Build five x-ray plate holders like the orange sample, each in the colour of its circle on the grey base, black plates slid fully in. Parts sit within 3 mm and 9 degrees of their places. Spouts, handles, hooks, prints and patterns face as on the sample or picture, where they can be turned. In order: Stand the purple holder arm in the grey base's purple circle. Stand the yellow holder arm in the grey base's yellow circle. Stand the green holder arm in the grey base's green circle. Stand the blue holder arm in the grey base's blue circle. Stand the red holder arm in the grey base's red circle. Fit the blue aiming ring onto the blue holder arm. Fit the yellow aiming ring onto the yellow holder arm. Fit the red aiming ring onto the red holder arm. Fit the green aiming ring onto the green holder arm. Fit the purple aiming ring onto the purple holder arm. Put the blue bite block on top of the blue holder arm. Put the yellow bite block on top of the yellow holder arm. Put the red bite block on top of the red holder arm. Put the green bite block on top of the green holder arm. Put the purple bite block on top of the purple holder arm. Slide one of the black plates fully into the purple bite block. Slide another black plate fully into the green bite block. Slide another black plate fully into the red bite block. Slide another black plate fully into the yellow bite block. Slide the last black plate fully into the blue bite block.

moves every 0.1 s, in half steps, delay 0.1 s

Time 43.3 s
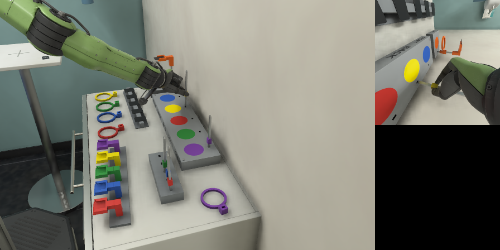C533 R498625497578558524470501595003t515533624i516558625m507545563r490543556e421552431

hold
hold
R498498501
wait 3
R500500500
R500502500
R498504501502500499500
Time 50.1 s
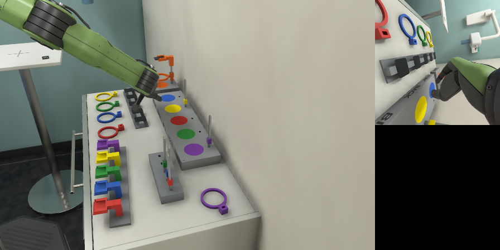C533 R473629495545573551433489574010t515529624i515565625m506543574r490540566e424546424

B492500500
B491500500
B490500500
B490500500
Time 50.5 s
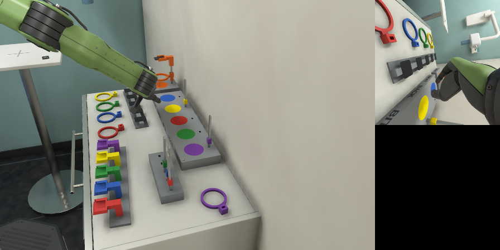C533 R472628491545573551433489574010t515529624i515565625m506543574r490540566e423546421

B490500500
B490500500
B489500501
B489500501
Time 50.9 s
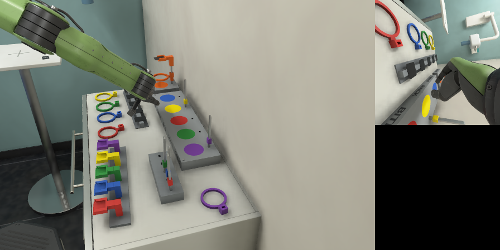C533 R471628487545573551433489574010t515529624i515565625m506543574r490540566e422546417

B489500500
B490500500
B490500500
B490500500
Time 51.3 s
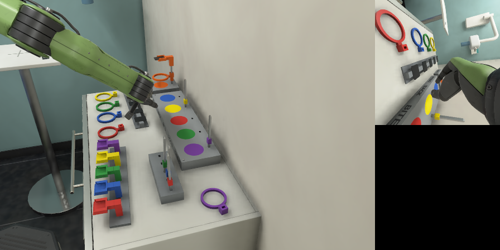C533 R470628482545573551433489573010t515529624i515565625m506543574r490540566e421546412

B489500500
B490500500
B491500500
B492500500
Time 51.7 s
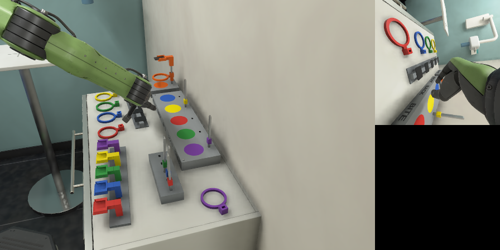C533 R469628478545573551433489573010t515529624i515565625m506543574r490540566e420546408

B492500500
B492500500
B493500500
B494500500
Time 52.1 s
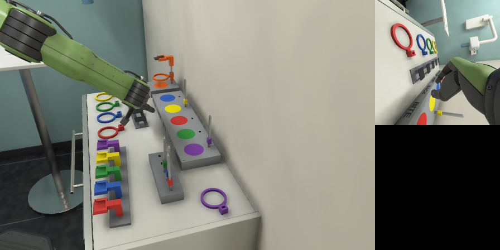C533 R468629475545573551433489573010t515529624i515565625m506543574r490540566e420546404

B495500500
B496500500
B497500500
B497500500
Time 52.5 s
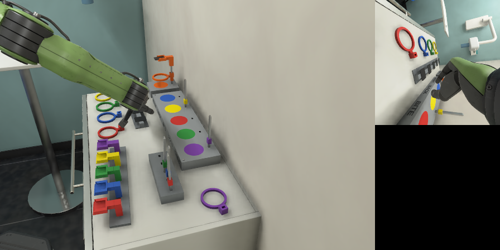C533 R467628472545573551433489573010t515529624i515565625m506543574r490540566e419546402

hold
hold
hold
hold
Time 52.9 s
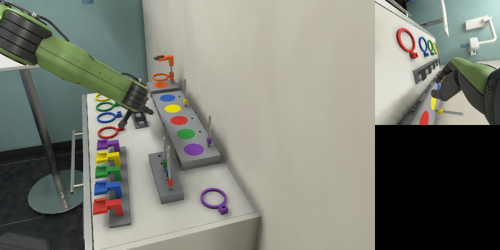C533 R467628471545573552433489573010t515529624i515565625m506543574r490540566e419546401

hold
hold
hold
hold
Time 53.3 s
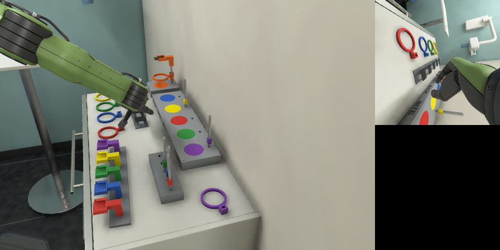C533 R467628472545573551433489573010t515529624i515565625m506543574r490540566e419546401

hold
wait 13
B503500500
B514500500
B529500500
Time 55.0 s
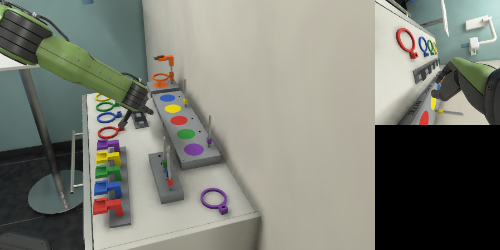C533 R467628472545573552433489573010t515529624i515565625m506543574r490540566e419546402

B543500500
B552500500
B554500500
B550500500
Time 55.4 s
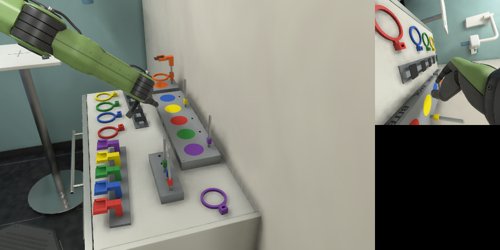C533 R471628488545573552433489573010t515529624i515565625m506543574r490540566e423547418

B540500500
B526500500
B510500498
B500500490
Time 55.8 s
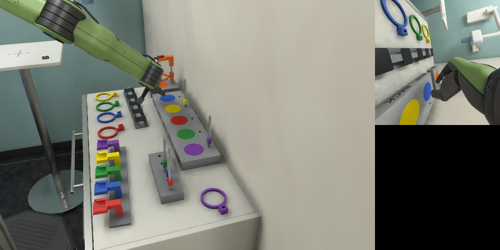C533 R475629506545573551433490573010t515529624i515565625m506543574r490540566e427546435

B498500474
R500498493 B500500457
B500500443
R501502502 B500500436
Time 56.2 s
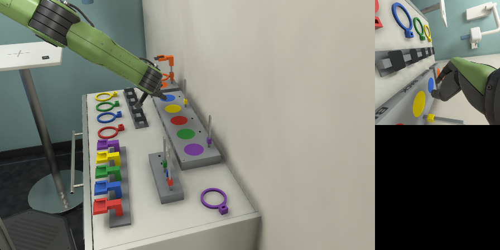C533 R478628493548573548438489578010t515529624i515565625m506543574r490540566e425546427

R499500498 B500500433
B500500435
B500500442
B500500455
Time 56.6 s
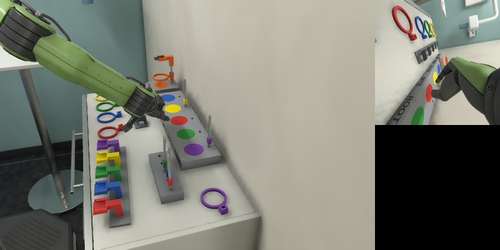C533 R482629458557573538455489589010t515529624i515565625m506543574r490540566e417547404

R501500504 B500500470
R502500506 B500500487
R500498507
hold
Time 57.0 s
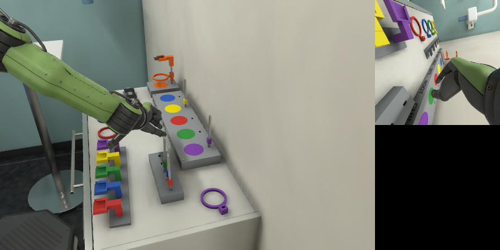C533 R481629441560573532464489593010t515529624i515565625m506543574r490540566e411547394

R500500500
hold
hold
hold
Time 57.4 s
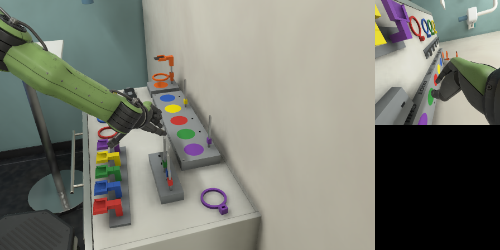C533 R481628442560573532464489593010t515529624i515565625m506543574r490540566e411546394

R498498477500496500500
R495496450500492497500
R492496422501490494500
R489492403503490493500
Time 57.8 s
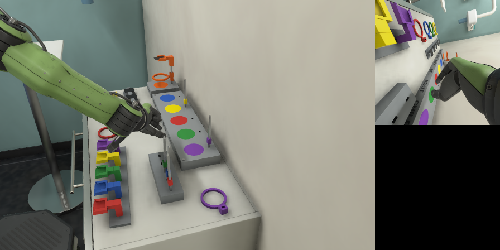C533 R481628437560573534461489591010t515529624i515565625m506543574r490540566e411547394

R487490394503494491500
R488492399502498489500
R496496417499506488500
R507502439498510490500
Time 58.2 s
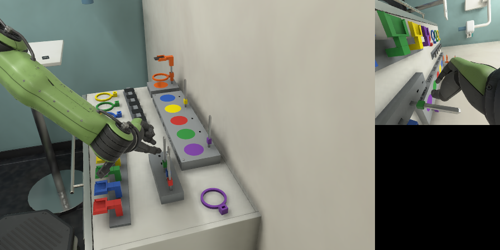C533 R479626415563568538456490589010t515529624i515565625m506543574r490540566e408550392

R517506471498512490500
R521508495500512493500
R515506504
hold
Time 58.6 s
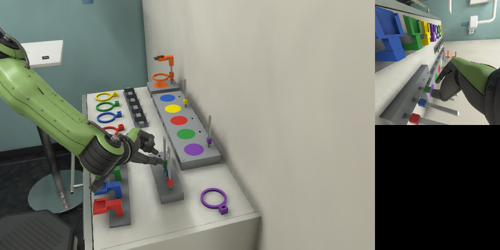C533 R482627407570564532463494593010t515529624i515565625m506543574r490540566e406554394

hold
R500500500500500500500
R500500500
hold
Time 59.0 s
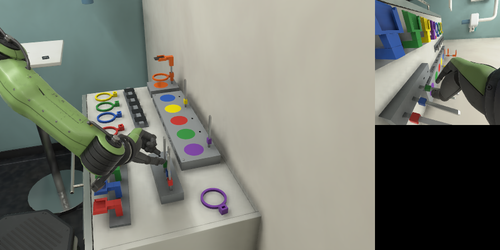C533 R482627407571563531464494593010t515529624i515565625m506543574r490540566e406554394

hold
R501506502499502498500
R504512502498506497500
R508520504497508495500
R512524506495510496500t500503500i500497500
R511522505495510496500i500496500
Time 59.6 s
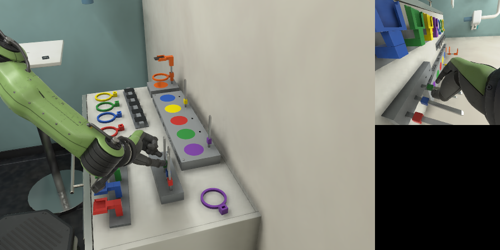C533 R483630408573562528467496594010t515529624i515565625m506543574r490540566e406556394

R507514503496506498500t500503500i500496500
R502508503t500503500i500496500
R501502502499502498500i501496500
R500500500t500503500i501496500
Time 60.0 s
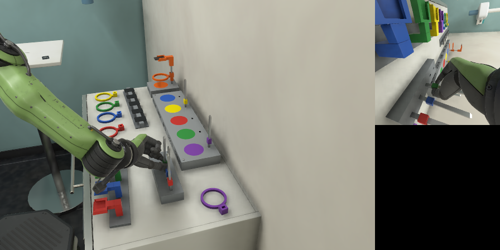C533 R485633408575562522472500596004t515533624i515561625m506543574r490540566e405557394

R500500500500500500500t500501500i500498500
Rt500505498i500494498m500500498r500500499
Rt501509497i501491496m500500497r500500497
Rm500500497
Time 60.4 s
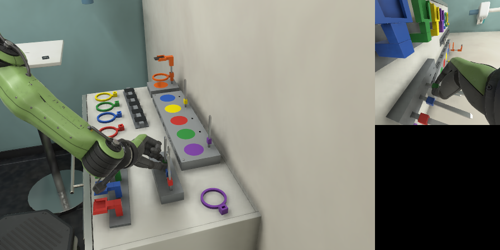C533 R485633408576561522472500596003t515533624i516559626m506543574r490540565e405558394

Rt501510497i502491497m500500497r500500497
R500498500m500500497r500500497
R498488501t501509498m500500497e500490500
R498474501m500500497r500500497e500474500
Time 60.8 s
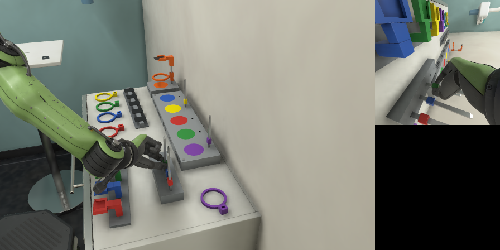C533 R485633408576561522472500596002t515534624i516559625m507543570r490541561e405557394

R498464501e500464500
R497466500m500500497r500501497e500468500
R497480500e500480500
Rm500500497r500501498
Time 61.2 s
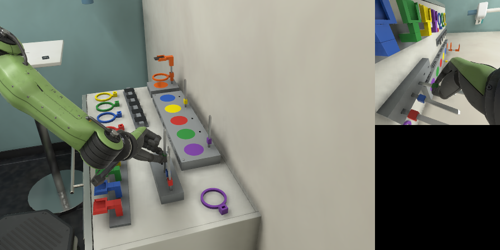C533 R485627408576561522472500596002t516534624i517559625m507544566r490541558e405551394

hold
hold
Rm500501499r500501499
hold
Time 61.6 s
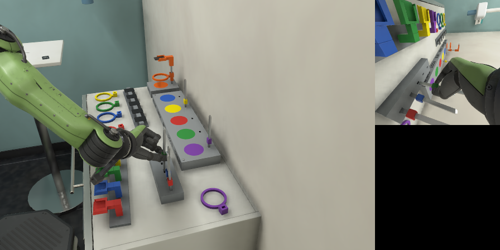C533 R485626408576562522472500596002t516534624i517559625m507544564r490542556e405550394

R500488500501498502500
R503474498502494503500
R505466497505494504500
R503464498505494504500
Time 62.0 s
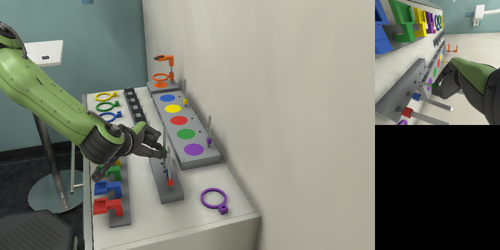C533 R485623408574562525469498595002t516534624i517559625m507545563r490543555e406549394

R500474497502494503500
hold
R498496501
hold
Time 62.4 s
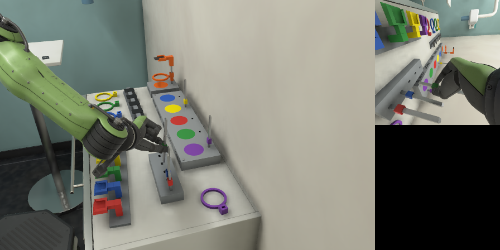C533 R486619408572563528467496594002t516534624i517559625m507545563r490543555e408546394

hold
R500500500t502509497 B500500506
B500500520
R500500503 B500500539
R500498507 B500500553
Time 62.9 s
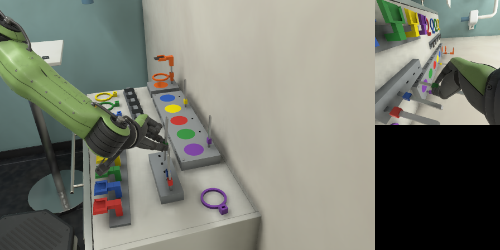C533 R487619412571563530464496593002t516534624i517559625m507545563r490543555e409546397

B500500558
B500500554
B500500542
B500500523
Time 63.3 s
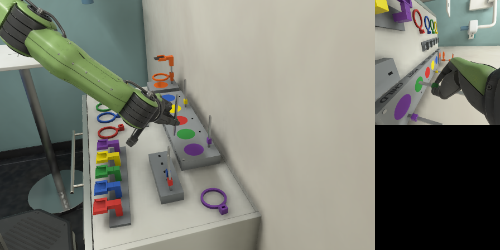C533 R492619446565563543448496585002t516534624i517559625m507545563r490543555e419546418

R498500494
hold
hold
hold
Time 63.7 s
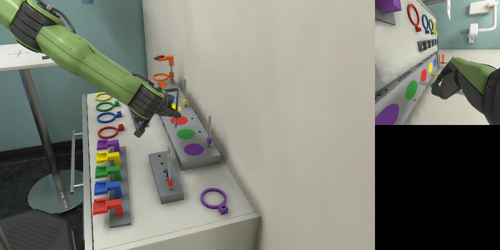C533 R492619450564563544446496584002t516534624i517559625m507545563r490543555e419546419

hold
R517494507499506498500
R539490514498514497500
R558484523498522494500
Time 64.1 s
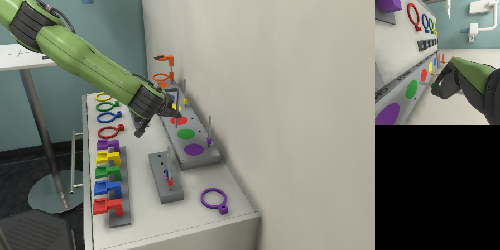C533 R494618450565563543448496585002t516534624i517559625m507545563r490543555e419546419

R567482526500528493500
R559484522500526493500
R545486515501520494500
R525492507500512497500
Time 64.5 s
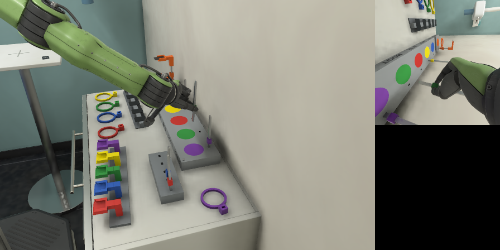C533 R508615455575560528465499594002t516534624i517559625m507545563r490543555e422546423

hold
hold
hold
hold
R498510501e500512500
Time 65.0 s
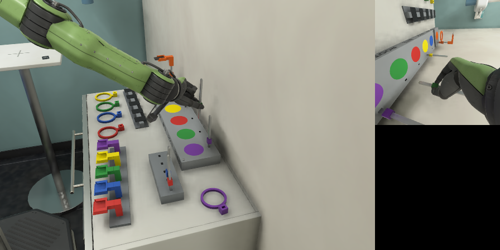C533 R510614455576559526469499595002t516534624i517559625m507545563r490543555e422546424

R500526500e500528500
R500540500e500542500
R502544499e500544500
R500540500e500542500
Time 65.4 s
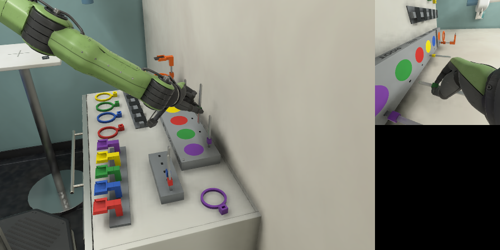C533 R510620455576559526469499595002t516534624i517559625m507545563r490543555e422553424

R500526500e500528500
hold
hold
hold
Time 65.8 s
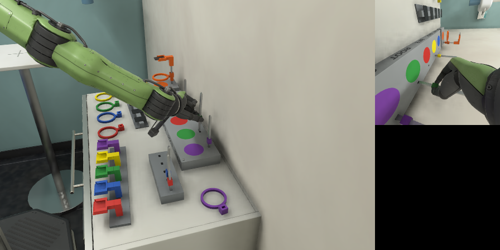C533 R510625455576559526469499595002t516534624i517559625m507545563r490543555e422557424

hold
hold
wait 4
R500502500500502500500
R501504502500502497500
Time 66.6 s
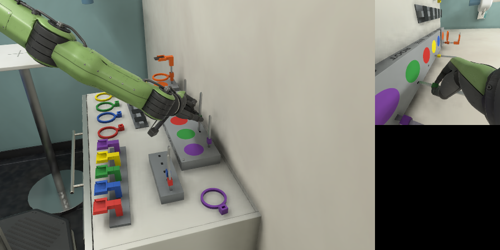C533 R510625455576559526469499595002t516534624i517559625m507545563r490543555e422557424

R501504502500502497500
R502504503500502497500
R502504503500504497500
R500504503
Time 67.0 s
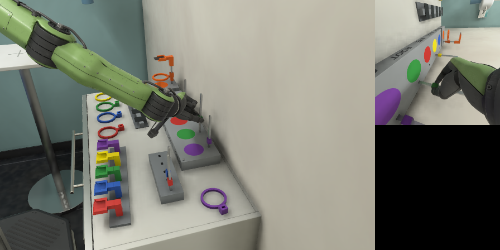C533 R510626455578558525470499595002t516534624i517559625m507545563r490543555e422558424

R498506501
R497504502
hold
hold
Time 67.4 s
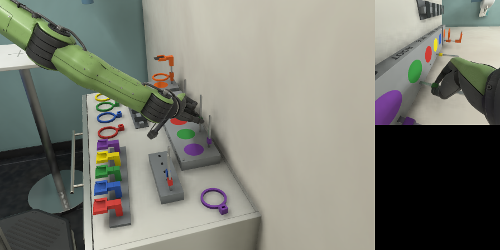C533 R511627456578558524471499596002t516534624i517559625m507545563r490543555e421559424

hold
hold
R500504500
R500516500e500516500
R498528501e500528500
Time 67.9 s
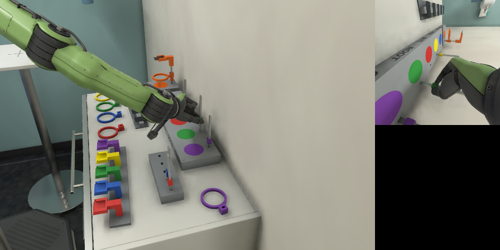C533 R510628456578557524471499596002t516534624i517559625m507545563r490543555e421559424

R500532500e500532500
R500520500e500522500
R500506500
hold
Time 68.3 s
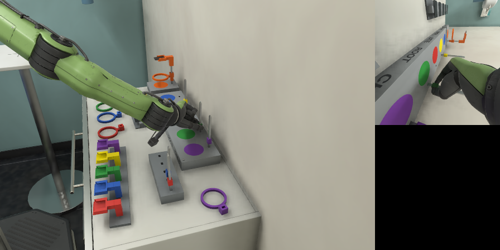C533 R511633456578557524471499596002t516534624i517559625m507545563r490543555e421565424

hold
hold
hold
Rt500505499i500496499
Rt500499500i500499500
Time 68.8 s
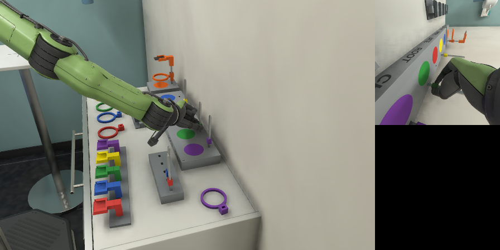C533 R510633456578557524471499596002t516534624i517559625m507545563r490543555e421565424

Rt500498500i500501500
R497498500500498500500t500497500i500502500
R492494496498492501500t500497500i500503500
R485488493498488504500
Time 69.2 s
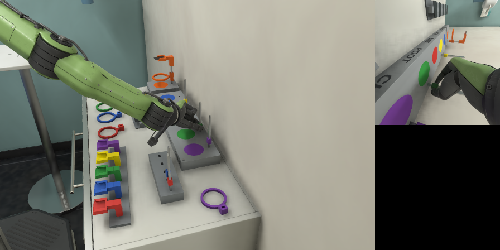C533 R510633456578558525470499595006t516531624i516561625m507545563r490543555e421564424

R474482491499480506500i500503500m500499503r500499503
R466476487500474507500t499499500i499502500m500499507r500499505
R459472483504472509500i499502500m500499508r500499506
R451472483511472512500m500498504r500499506
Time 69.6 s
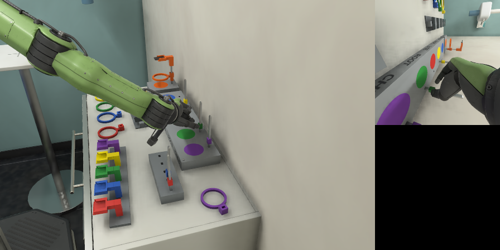C533 R505630454572560534458499591009t516530624i516564625m507543566r490542558e422561422

R450474481515476511500m500499503r500499505
R449476479520480511500m500500502
R447476481521482510500m499502503r500500502
R447476481523482508500m499501502r500500501
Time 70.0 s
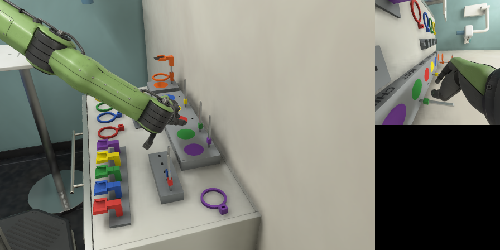C533 R494624450559561552443486581009t515529624i516565626m507542572r490541565e422561422

R447476481526484506500
R449476482526486506500m500500501
R454480486522488504500
R463484489518492502500
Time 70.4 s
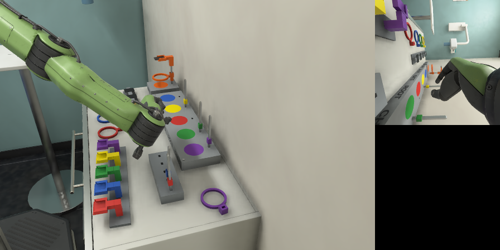C533 R482619446549553569436469570010t515529624i516565626m506543574r490541566e420566423

R479492495511496502500
hold
R498498501
hold
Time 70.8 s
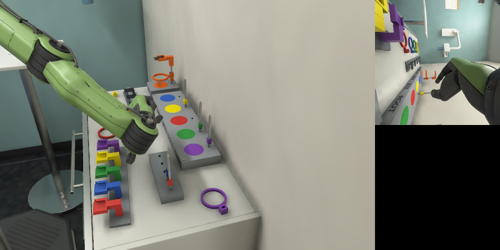C533 R477617445546547575434462565010t515529624i516565626m506543574r490541566e419568424

B500500499
B500500490
B500500473
R499500496 B500500455
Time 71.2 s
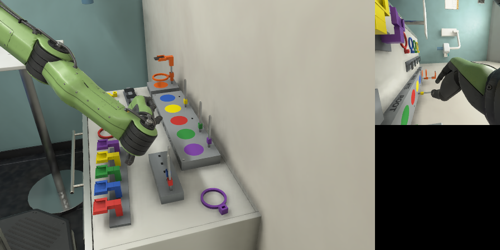C533 R477616442547547574435462566010t515529624i516565626m506543574r490541566e419568423

B500500443
B500500439
B500500443
B500500454
